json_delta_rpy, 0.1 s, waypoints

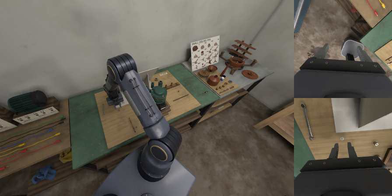R 525 -242 71, 0 0 -100, -34 -94 0, 29. L 436 400 324, 0 -1 -100, 26 -96 1, 92. Base. Head -46 52. Camera 26 -54 792, 43 -45 -78, -72 -69 0

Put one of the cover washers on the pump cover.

{"right": {"position": {"x": 3.3, "y": 1.4, "z": -30.7}, "rotation": {"roll": -0.3, "pitch": -0.1, "yaw": -0.5}}, "left": {"position": {"x": -0.1, "y": -0.5, "z": 0.2}}, "base": {"forward": 0.4, "left": 0.4, "turn_left": 0.0}, "head": {"pan": 0.4, "tilt": 0.0}}
